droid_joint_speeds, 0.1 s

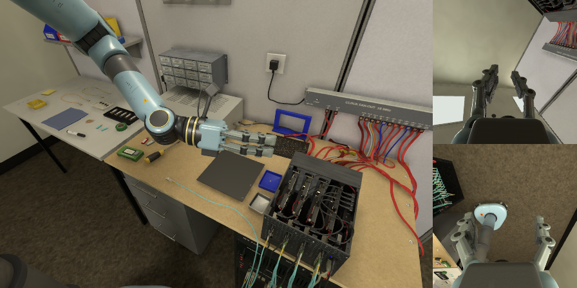R joints 29 0 85 0 -115 0, 515 -241 1100, 0 0 -100, 0 -100 0, 104. L joints -47 40 119 -77 -42 -41, 333 462 1132, 93 35 -12, -37 85 -37, 28. Torso joints 705. Camera 423 132 1419, -42 63 -65, 86 51 -6

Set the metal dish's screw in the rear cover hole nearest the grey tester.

[0.00, 0.00, 0.00, 0.00, 0.00, 0.00, 0.00, 0.11, -0.29, 0.06, 0.42, -0.09, 0.42, 0.85, 0.000]
